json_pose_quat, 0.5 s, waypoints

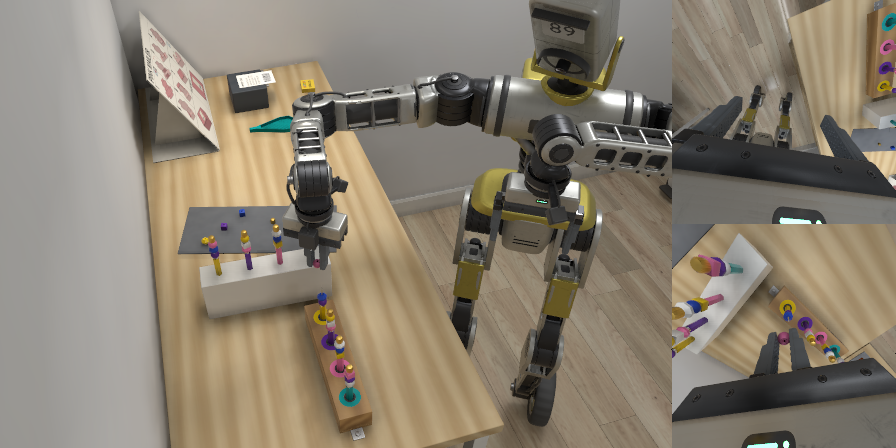R 441 -409 218, 0 0 -100, 5 100 0, 16. L 403 -32 340, 0 0 -100, 0 -100 0, 110. Base. Camera 1224 -125 1113, -69 -21 -69, -28 96 -2
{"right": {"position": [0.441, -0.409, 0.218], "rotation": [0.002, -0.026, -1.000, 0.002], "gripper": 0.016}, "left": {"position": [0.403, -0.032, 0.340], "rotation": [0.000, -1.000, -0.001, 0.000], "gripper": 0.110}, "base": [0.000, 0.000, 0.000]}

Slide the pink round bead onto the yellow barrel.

{"right": {"position": [0.446, -0.402, 0.185], "rotation": [0.002, -0.046, -0.999, 0.002], "gripper": 0.011}, "left": {"position": [0.402, -0.033, 0.340]}}
